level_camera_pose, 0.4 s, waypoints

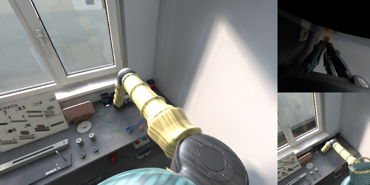R -16 801 890, 79 2 61, 1 -100 2, 11. Camera 844, 0 66 76, 100 0 0
R496700472579502561501400502011

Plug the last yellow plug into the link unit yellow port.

R495700475579502562501400502000
